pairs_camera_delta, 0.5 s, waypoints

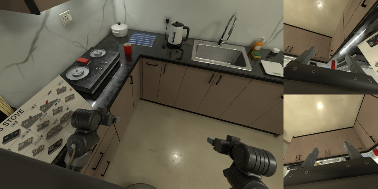R 353 216 580, 14 13 98, -97 -19 16, 83. L -171 115 668, 14 12 98, -97 -18 16, 99. Base. Camera 771, 0 -65 -76

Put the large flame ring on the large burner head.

R: position x=+0 y=-2 z=+2 rotation rx=-0.3 ry=+0.1 rz=+0.1 | L: position x=+1 y=-2 z=+1 rotation rx=-0.1 ry=+0.0 rz=+0.0 | base forward=-1 left=+0 turn_left=+3.2
